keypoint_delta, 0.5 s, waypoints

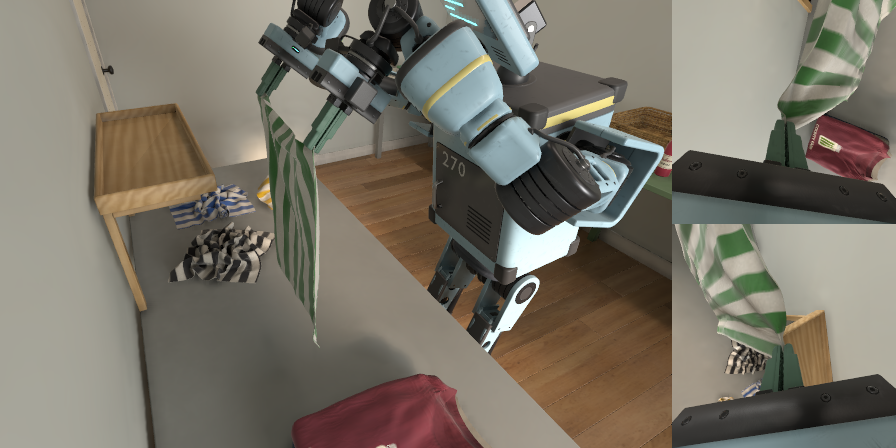R -151 240 852, -58 78 -24, -71 -63 -32, 2. L -33 238 576, -57 78 -24, 72 62 30, 2. Base. Camera 1611, 0 56 83, 100 0 0

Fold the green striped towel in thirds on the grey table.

R464543490488489493495494496 L468543482486489495493493498
